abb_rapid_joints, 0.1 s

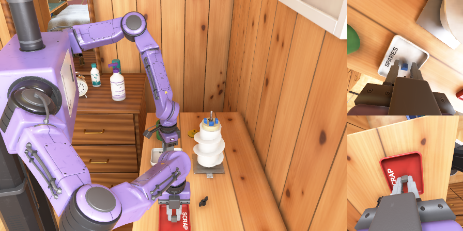R joints 58 62 91 113 40 85 -49, 408 -249 28, 0 0 -100, -98 19 0, 17. L joints 105 5 37 95 -60 -45 95, 444 53 29, 0 0 -100, 16 -99 0, 34. Torso joints 764. Camera 285 -879 795, 16 84 -52, 98 -19 0
T_ROB_R: MoveAbsJ [57.9,62.4,91.4,113.2,40.2,85.1,-49.1], vmax, fine, tool0;
T_ROB_R: g_MoveTo 16.8;
T_ROB_L: MoveAbsJ [105.3,4.7,36.6,95.1,-60.4,-44.9,95.1], vmax, fine, tool0;
T_ROB_L: g_MoveTo 33.5;
Set_torso [764.1];

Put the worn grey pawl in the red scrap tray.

T_ROB_R: MoveAbsJ [57.8,62.3,91.3,113.1,40.2,84.9,-49.1], vmax, fine, tool0;
T_ROB_R: g_MoveTo 35.8;
T_ROB_L: MoveAbsJ [105.1,4.7,36.6,94.8,-60.3,-45.0,94.9], vmax, fine, tool0;
T_ROB_L: g_MoveTo 0.0;
